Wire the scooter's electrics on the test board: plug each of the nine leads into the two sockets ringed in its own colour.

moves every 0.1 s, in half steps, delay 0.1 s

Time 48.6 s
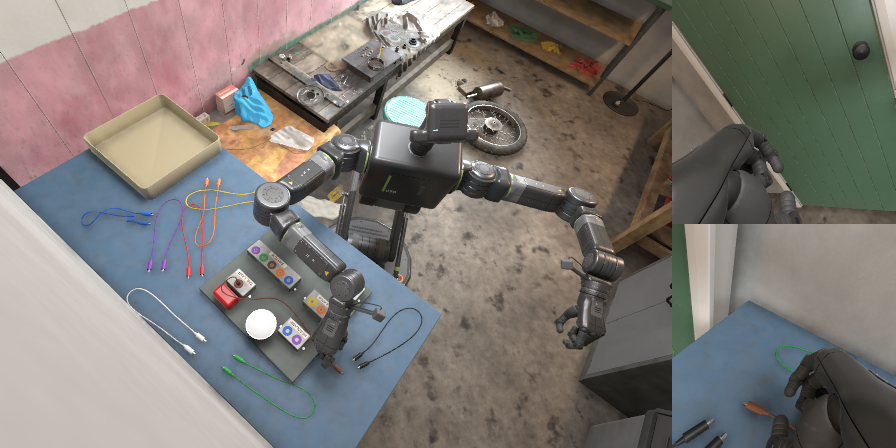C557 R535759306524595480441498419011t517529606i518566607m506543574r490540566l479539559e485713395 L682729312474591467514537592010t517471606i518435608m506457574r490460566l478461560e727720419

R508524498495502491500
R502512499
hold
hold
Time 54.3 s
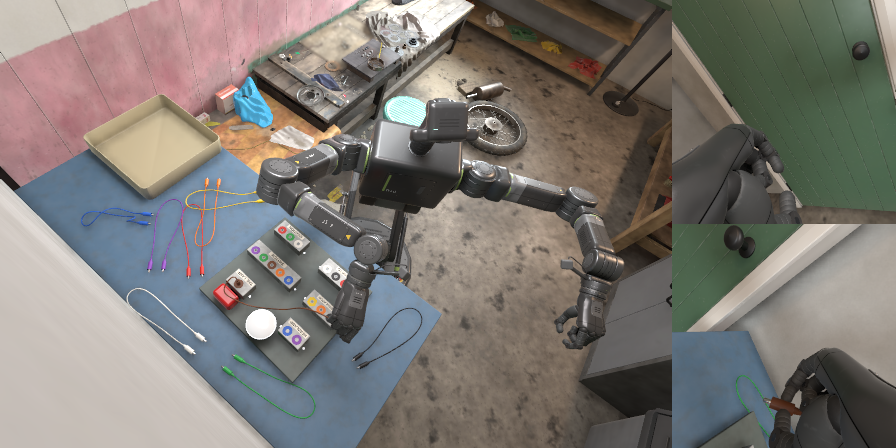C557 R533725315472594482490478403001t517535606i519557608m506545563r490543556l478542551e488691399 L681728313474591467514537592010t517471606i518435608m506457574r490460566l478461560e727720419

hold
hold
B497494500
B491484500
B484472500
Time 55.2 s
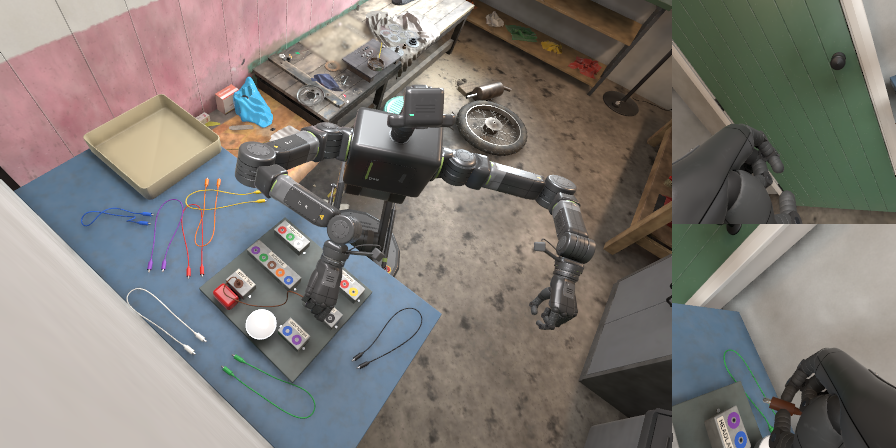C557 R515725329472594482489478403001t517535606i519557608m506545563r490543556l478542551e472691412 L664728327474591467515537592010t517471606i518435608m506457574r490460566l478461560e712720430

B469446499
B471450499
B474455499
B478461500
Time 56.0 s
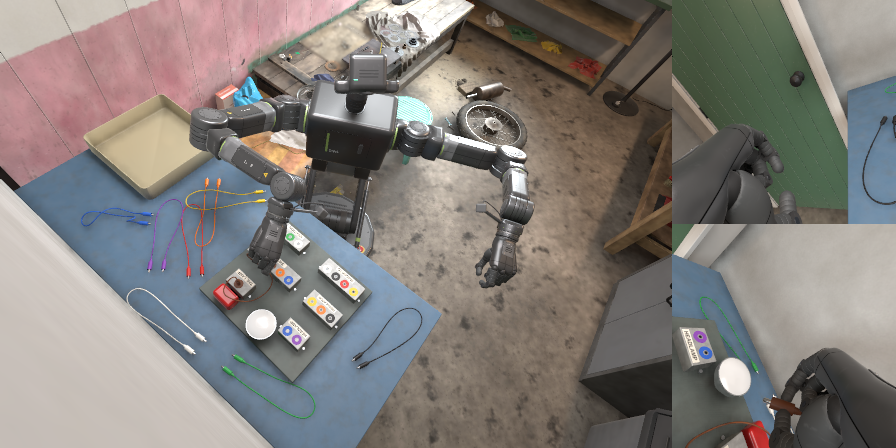C557 R483725355473594482489478403001t517535606i519557608m506545563r490543556l478542551e440691439 L631727352474591467515538591010t517471606i518435608m506457574r490460566l478461560e679720457

hold
hold
hold
hold
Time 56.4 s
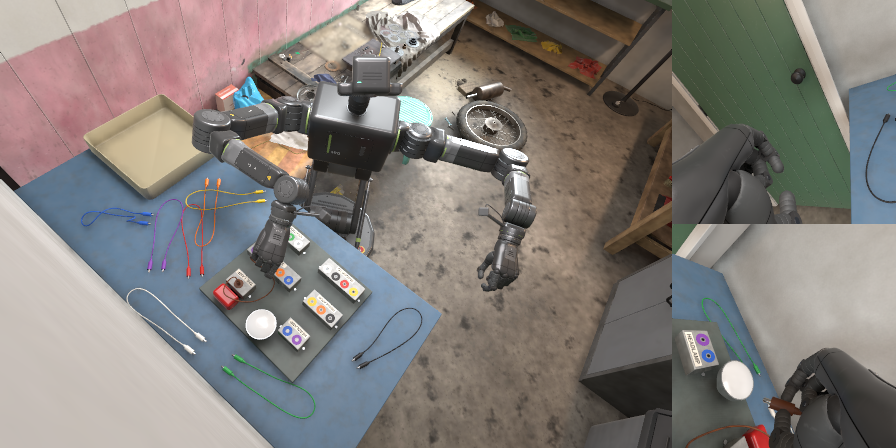C557 R485726353472594483489479403001t517535606i519557608m506545563r490543556l478542551e440691438 L634729350473591468515537592010t517471606i518435608m506457574r490460566l478461560e679720456

hold
hold
hold
R499498502 L499496502
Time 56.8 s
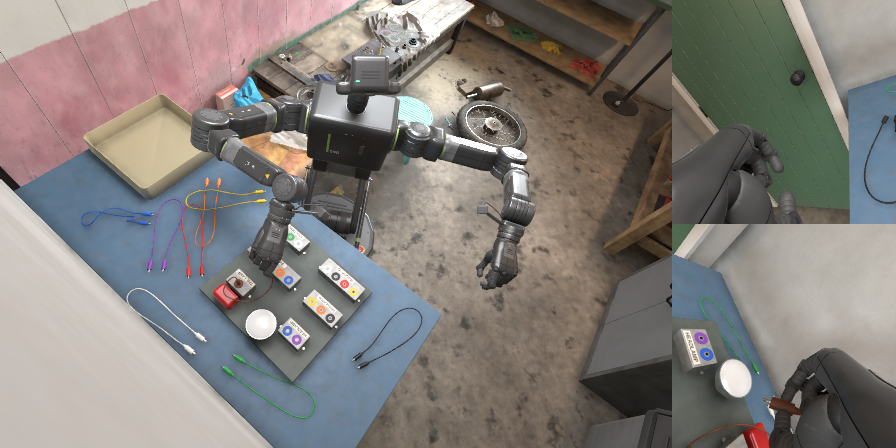C557 R484725354472594482489479403001t517535606i519557608m506545563r490543556l478542551e440691439 L633728351474591467515537592010t517471606i518435608m506457574r490460566l478461560e679720457

hold
hold
hold
R497510513499498504500
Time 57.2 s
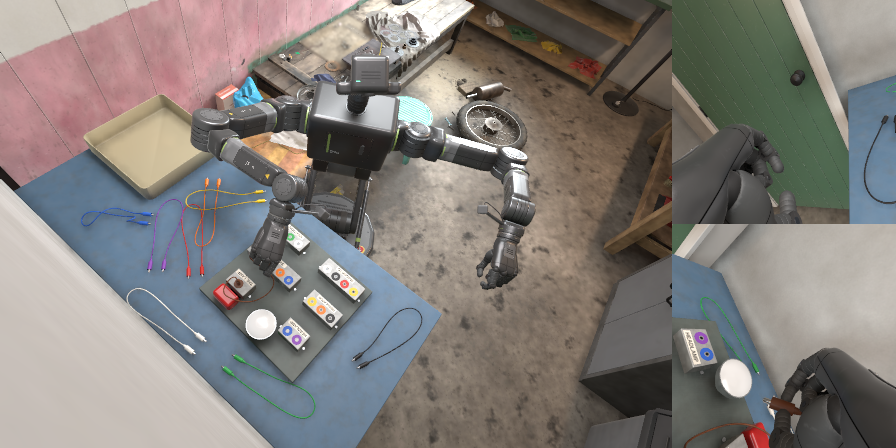C557 R484725354472594482489479403001t517535606i519557608m506545563r490543556l478542551e440691439 L633728351474591467515537592010t517471606i518435608m506457574r490460566l478461560e679720457

R496522524501494510500
R496528530501490518500
R498530532503486524500
R498530532502482529500
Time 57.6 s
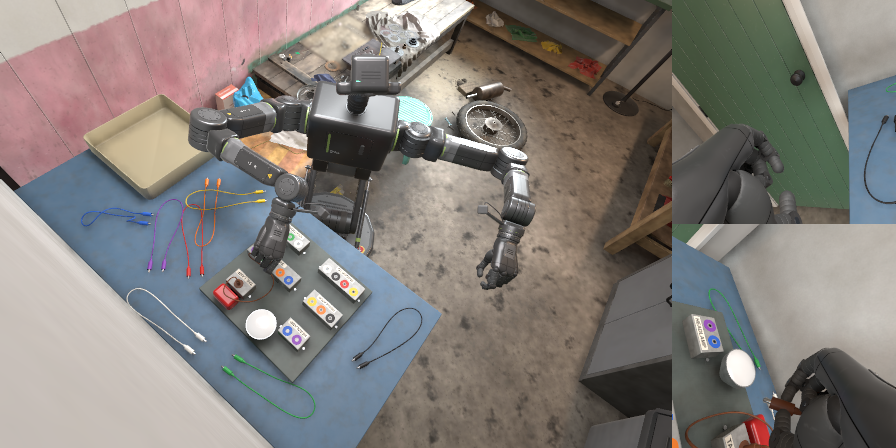C557 R483730358464591481496478403001t517535606i519557608m506545563r490543556l478542551e438692440 L633728351474591468515537592010t517471606i518435608m506457574r490460566l478461560e679720457

R498528530502482531500
R498528530502482531500
R498528530502482531500e501492504
R498530530502482531500e501496502
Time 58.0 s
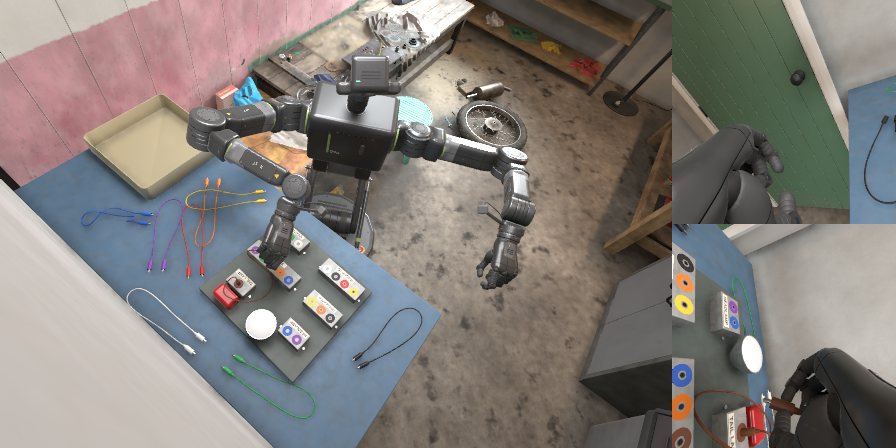C557 R483735363449583477512480403001t517535606i519557608m506545563r490543556l478542551e437692441 L633728351473591467515537592010t517471606i518435608m506457574r490460566l478461560e679720457

R499530527504482528500e502498499
R498532523504484528500
R499532519502484529500
R500534516501484527500
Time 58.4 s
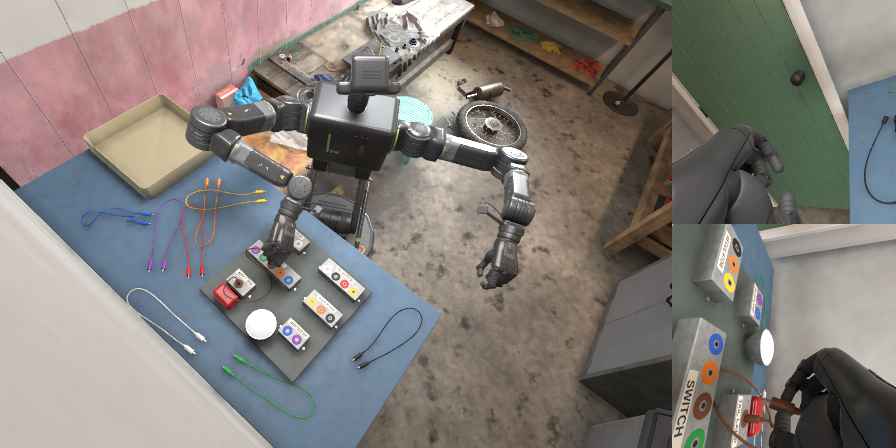C557 R482743369434569470530487405001t517535606i519557608m506545563r490543556l478542551e437692441 L633728351473591467515537592010t517471606i518435608m506457574r490460566l478461560e679720457

R499530511502486522500
R498524507502492514500
R499518504500496508500t502507496
R499508504499498504500
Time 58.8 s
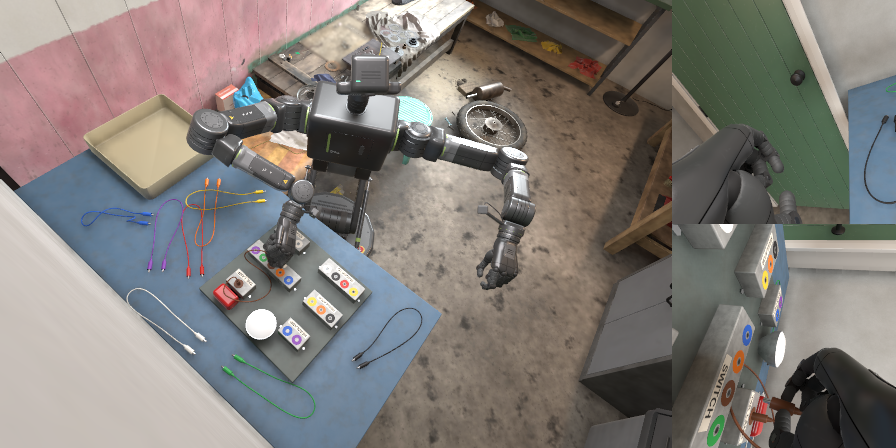C557 R482748370428560464539493408001t517535606i519557608m506545563r490543556l478542551e438694439 L633728351474591468515537592010t517471606i518435608m506457574r490460566l478461560e679720456

R499502502
hold
hold
R500514506
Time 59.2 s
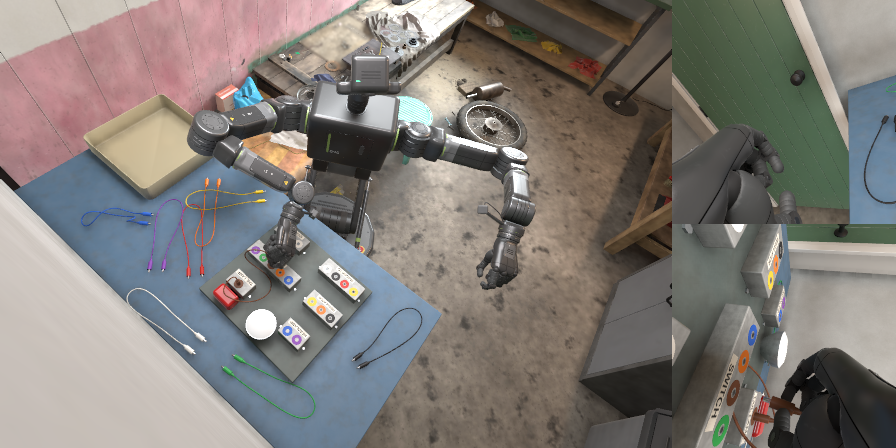C557 R482749370427559464540493409001t518535605i519557608m506545563r490543556l478542551e438694439 L633728351474591467515537592010t517471606i518435608m506457574r490460566l478461560e679720456

R501528510
R500530508
R499524504
R499516502e502504493
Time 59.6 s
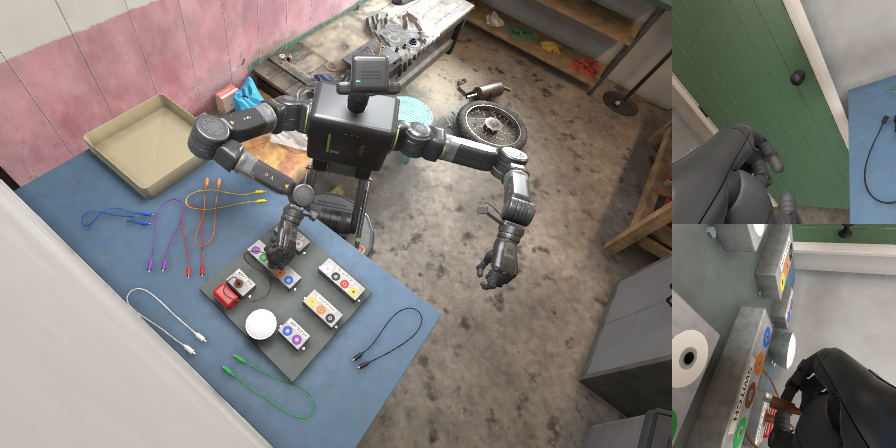C557 R482755371428559464540493409001t518535605i519557608m506545563r490543556l478542551e438697437 L633728351474591468515537592010t517471606i518435608m506457574r490460566l478461560e679720456

R499510502e505500496
R499506502
R501506502
R501504504
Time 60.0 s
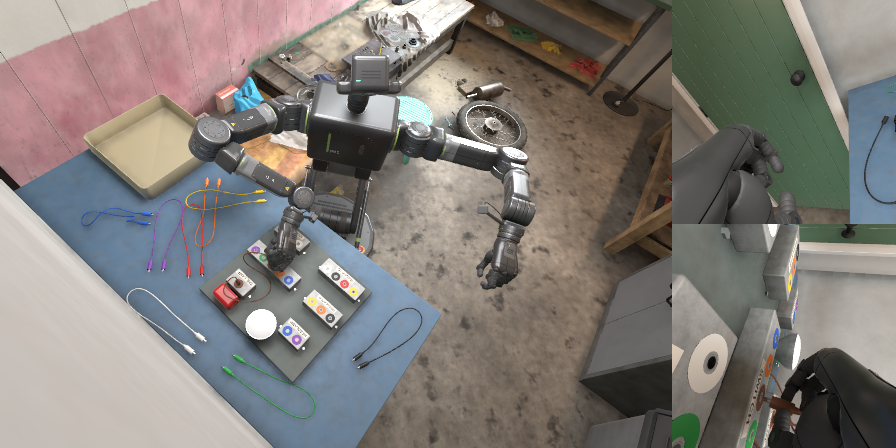C557 R482757371428559464540493409001t518535605i519557608m506545563r490543556l478542551e439698436 L633728351473591467515537592010t517471606i518435608m506457574r490460566l478461560e679720457

R504502505
R508500506
R508500508
R504500505
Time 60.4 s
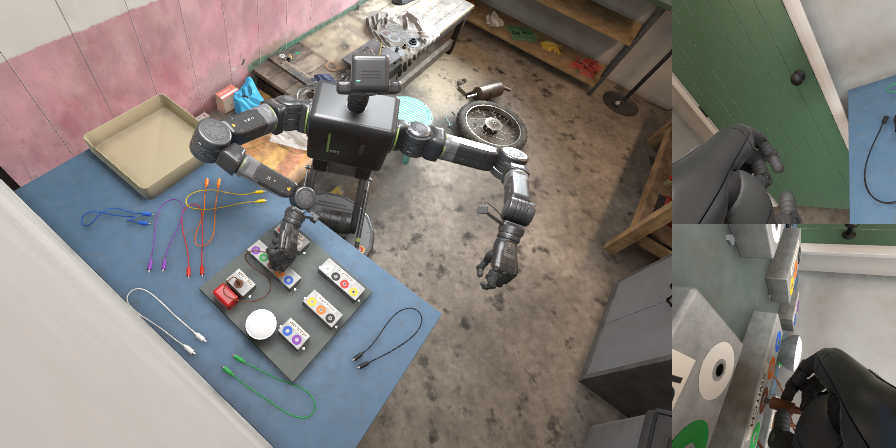C557 R483758372427559464540493409001t518535605i519557608m506545563r490543556l478542551e440698435 L633728351474591467515537592010t517471606i518435608m506457574r490460566l478461560e679720457

R498500501
R496500501
hold
hold
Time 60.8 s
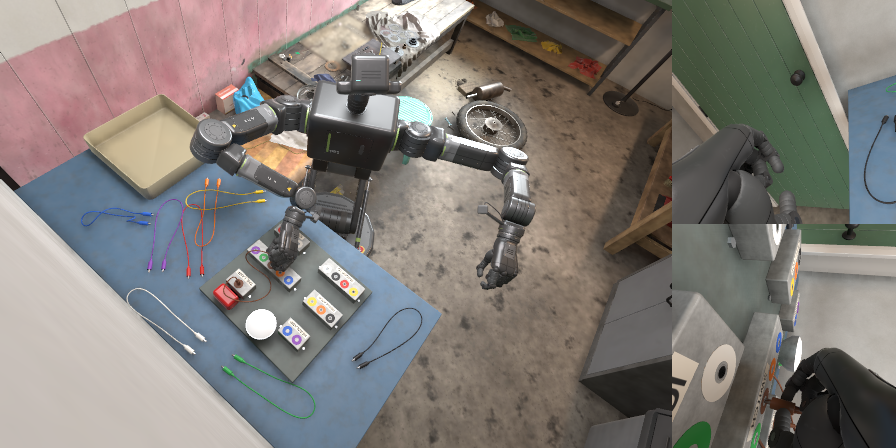C557 R484758372428559464540493409001t518535605i519557608m506545563r490543556l478542551e440698435 L633728351474591467515537592010t517471606i518435608m506457574r490460566l478461560e679720457

hold
R499502502t502513494i503486491m500499501r500499501l500500501
Rt503521487i505479484
R499506502t504525483i506476480
R498510501t504526483i506475480r499501500
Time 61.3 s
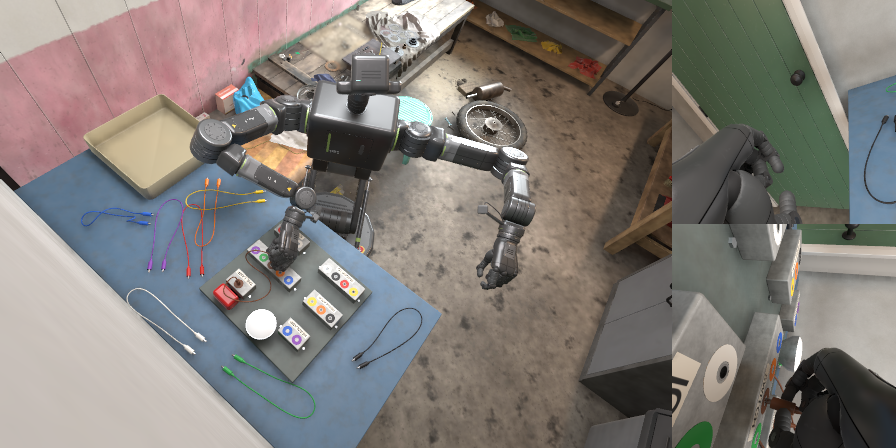C557 R484758372428559464540493409000t518535605i518557608m506545563r490543556l478542551e440698435 L633728351474591467515537592010t517471606i518435608m506457574r490460566l478461560e679720457

R499514502m500501499l500500499
R499520502r500501499
R499522502i506474479 L498498501
R499524504
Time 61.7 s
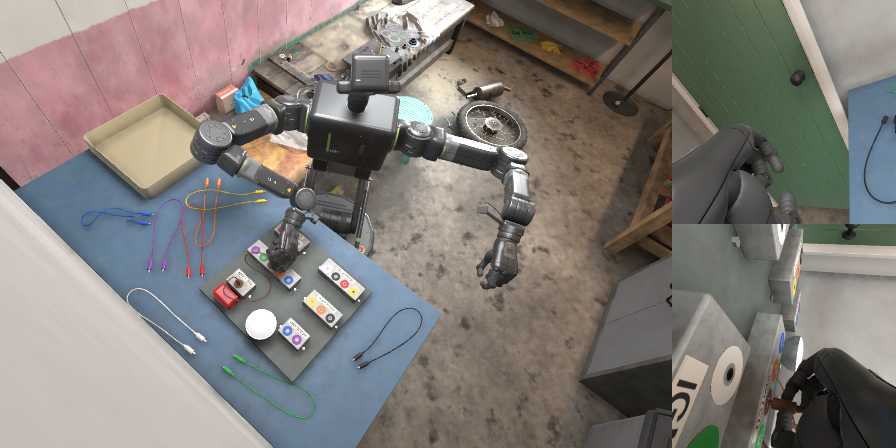C557 R483759372428558463540492409000t516536605i518557608m506545563r490543556l478542551e440700435 L633728351473591467515537592010t517471606i518435608m506457574r490460566l478461560e679720456

R497528505
R497528503
hold
hold
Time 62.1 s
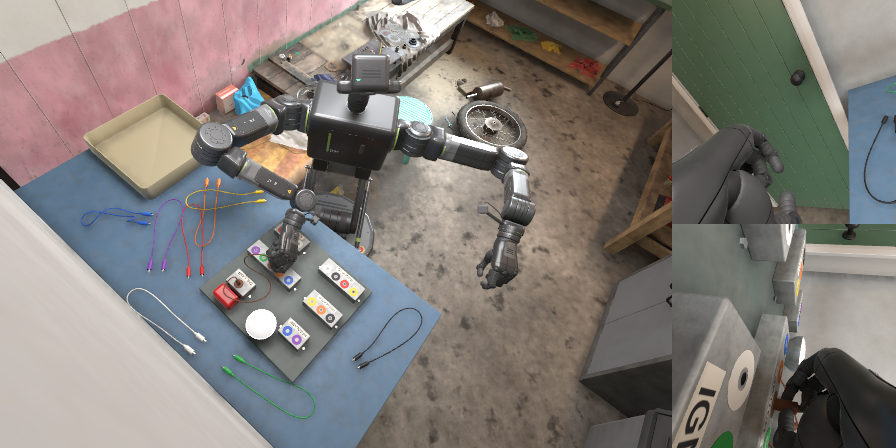C557 R484761372428558463540491409000t514537605i518557608m506545563r490543556l478542551e440701434 L633728351473591467515537592010t517471606i518435608m506457574r490460566l478461560e679720456

R497516503
R497508503
R497502503e501488502
R497496503
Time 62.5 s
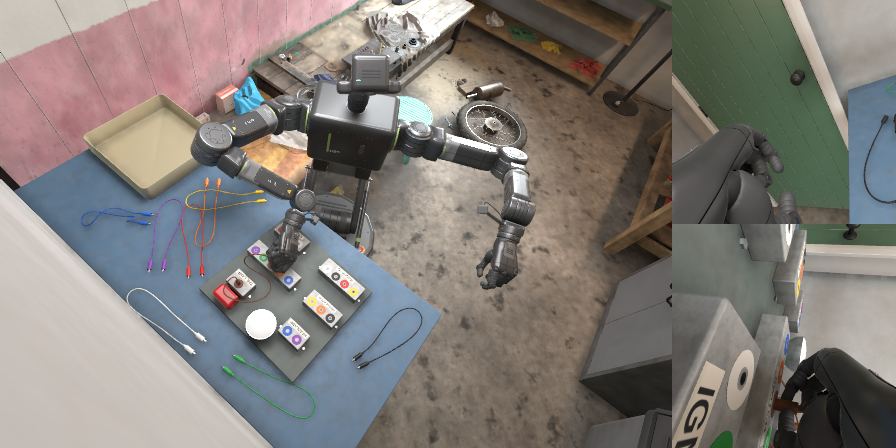C557 R484761372428559463540492409000t514537605i519557608m506545563r490543556l478542551e440701434 L633728351474591468515537592010t517471606i518435608m506457574r490460566l478461560e679720456

R497496503
R499496504t506525482i506475480
hold
hold
Rt503514492i503485491
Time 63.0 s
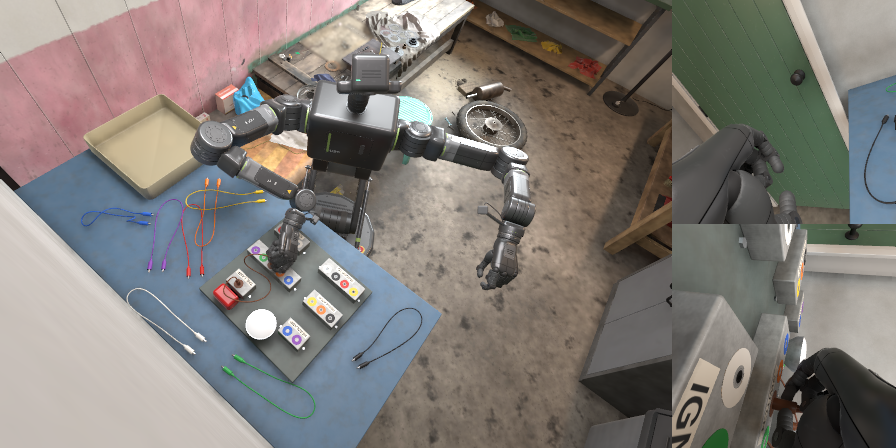C557 R484760372428559464540493409000t515537606i518557608m506545563r490543556l478542551e440699435 L633728351474591468515537592010t517471606i518435608m506457574r490460566l478461560e679719457

Rt501500500i500499500
Rt500499500i500501500
R497498503t500498500i500501500
Rt500498499i500501499
Rt500497500i500502499
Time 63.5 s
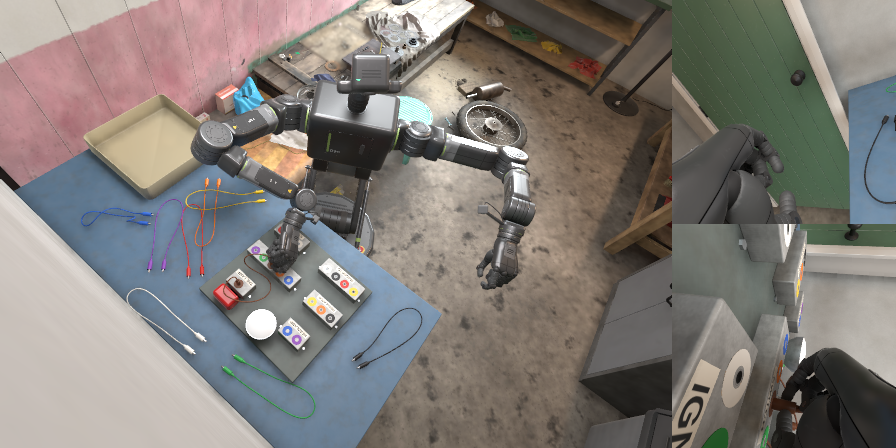C557 R484760372428559464540493409002t515535606i518559609m506545563r490543556l478542551e440699435 L633728351473591467515537592010t517471606i518435608m506457574r490460566l478461560e679719457

Rt501494500i499507499m500499504r500498503l501499503
Ri499507499m500498507r500499503
Ri499505500m500498508r500498507l501498506
Rt501499501i500501500m500499507r500500504
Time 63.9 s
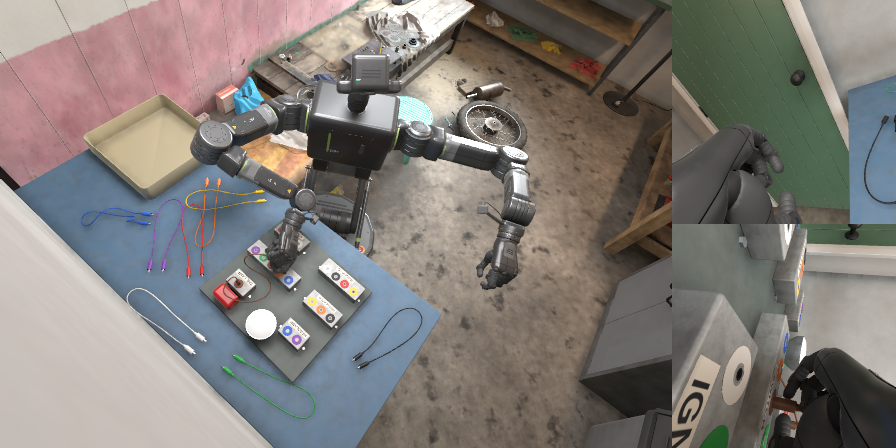C557 R483760372427559464540493409010t516530606i518565608m506544566r490542558l478541553e440699435 L633728351474591467515537592010t517471606i518435608m506457574r490460566l478461560e679719457

Ri500499500m500500502r500499503
Rm500500503r500500502l500500502
R503492503499502498500i500499500m500500503l500500502
R513476509499504496500m500501504r500500502
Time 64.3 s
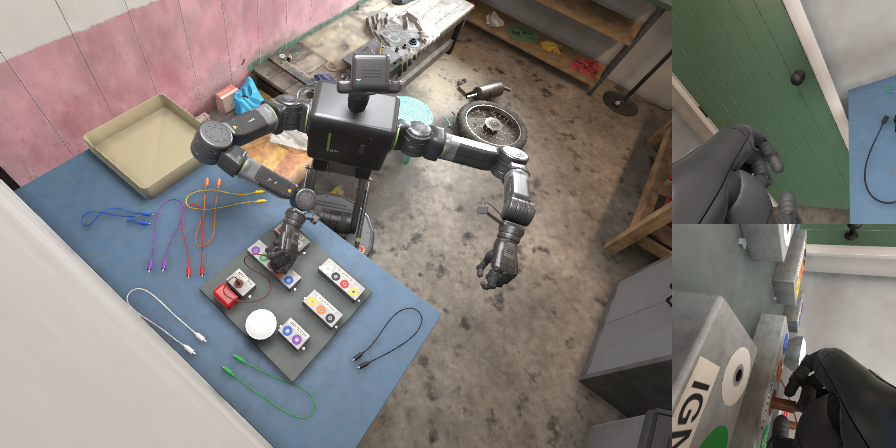C557 R484760372428559464540493409011t517529607i517566608m506543571r490541563l479539557e440699435 L633728351473591467515537592010t517471606i518435608m506457574r490460566l478461560e679719457

R522458513495510489500r500500502l500500502
R525444514489520482500m500501501
R518436512488526478500r500499501
R508432506487528477500r500499501e511478501
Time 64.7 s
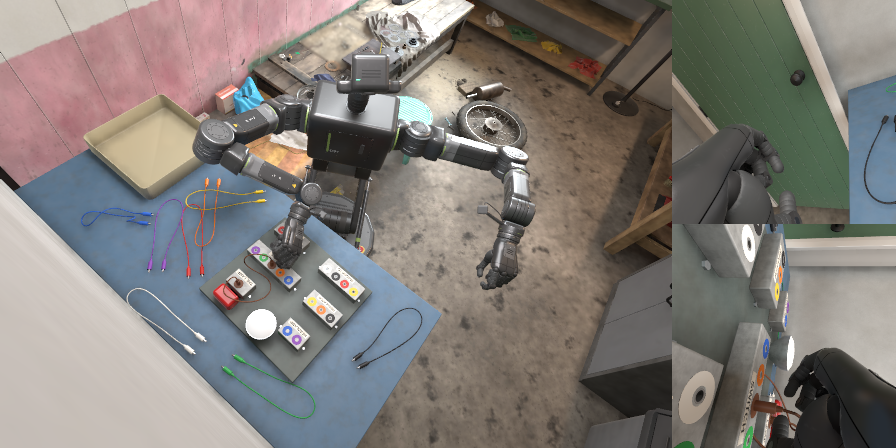C557 R488753374429563467532487406011t517529607i517565608m506544575r490541565l478539560e442697434 L633728351474591468515537592010t517471606i518435608m506457574r490460566l478461560e679719457

R494434502487528477500e506476507
R482442501485528477500e497482511
R465450501485528477500
R449470504487528477500
